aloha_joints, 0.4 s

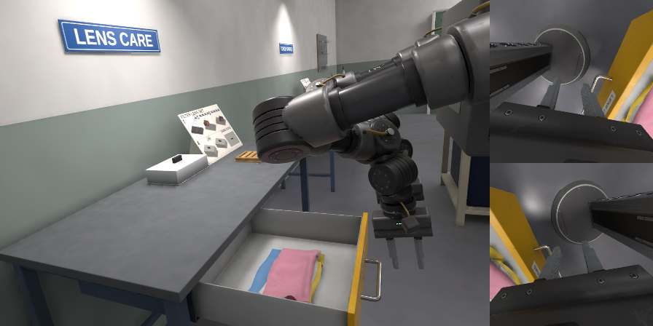R joints 76 -2 -121 131 -68 -23 131, 204 -75 845, -17 1 -98, -98 3 17, 39. L joints 75 3 -122 134 -69 -25 126, 208 110 844, -17 0 -99, 98 -2 -17, 39. Torso joints 804. Base. Camera 268 806 1288, 39 -88 -28, -92 -38 -10
[1.311, 0.060, -2.125, 2.341, -1.211, -0.442, 2.202, 0.35, 1.319, -0.036, -2.113, 2.284, -1.192, -0.408, 2.288, 0.35, 0.804, 0.000, 0.000, 0.000]

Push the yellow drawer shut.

[1.311, 0.062, -2.125, 2.340, -1.210, -0.441, 2.199, 0.35, 1.311, -0.082, -2.143, 2.255, -1.227, -0.484, 2.328, 0.00, 0.804, 0.000, 0.000, 0.000]
